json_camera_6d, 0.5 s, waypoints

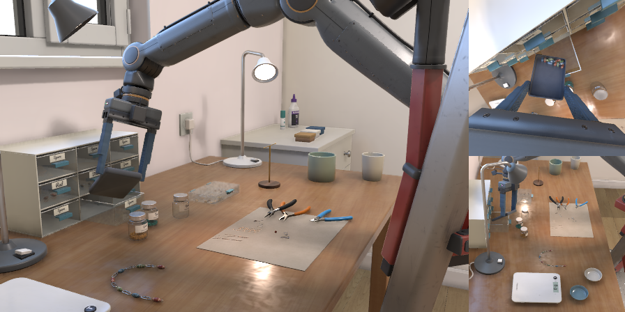R -266 40 1103, -17 98 -10, 82 20 54, 89. Camera 385, 0 -98 -20
{"arm": {"position": [-0.266, 0.040, 1.103], "rotation": [-0.551, -0.014, 0.835, 0.817, 0.195, 0.543], "gripper": 0.089}}

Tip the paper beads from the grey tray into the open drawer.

{"arm": {"position": [-0.268, 0.027, 1.123], "rotation": [-0.555, 0.261, 0.790, 0.799, 0.431, 0.419], "gripper": 0.086}}
